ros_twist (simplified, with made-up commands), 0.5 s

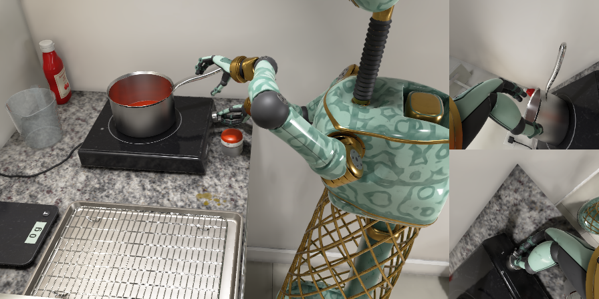R 457 -130 44, 97 13 -20, -15 -35 -92, 3, tips 14 33 104, 18 48 105, 4 49 105. L 453 -6 241, 60 4 -80, -70 51 -50, 58, tips 13 -4 105, 18 -75 106, 3 -74 105. Camera 108 884 809, 24 -72 -65, -95 -31 0

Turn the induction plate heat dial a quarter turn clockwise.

right_twist: {linear: {x: 0.000, y: -0.003, z: -0.001}, angular: {x: 0.68, y: 0.15, z: -0.16}}
right_gripper: {position: 0.000}
right_thumb: {thumb_x: 0.001, thumb_y: -0.001, thumb_z: 0.002}
right_index: {index_x: 0.000, index_y: 0.000, index_z: 0.000}
right_middle: {middle_x: 0.001, middle_y: -0.002, middle_z: -0.003}
left_twist: {linear: {x: 0.001, y: -0.002, z: 0.000}, angular: {x: 0.00, y: 0.00, z: 0.00}}
left_gripper: {position: 0.058}
left_thumb: {thumb_x: 0.000, thumb_y: 0.000, thumb_z: 0.000}
left_index: {index_x: 0.000, index_y: 0.000, index_z: 0.000}
left_middle: {middle_x: 0.000, middle_y: 0.000, middle_z: 0.000}
